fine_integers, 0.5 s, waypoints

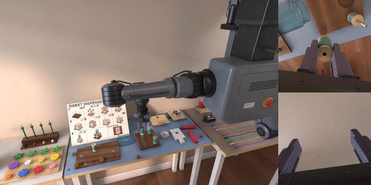R 513 -245 472, 95 6 30, 10 87 -49, 94. L 257 419 168, 0 1 -100, -46 -89 0, 27. Base. Camera -555 608 845, 88 -19 -44, -22 -98 -2
51326,-24482,47230,-3795,12134,-4068,9400,25668,41919,16809,-30463,7501,76,2700,0,0,0

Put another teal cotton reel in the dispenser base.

51327,-24485,47231,-3797,12133,-4068,9400,25684,41914,12755,-30428,7637,96,1833,-10,-3,2
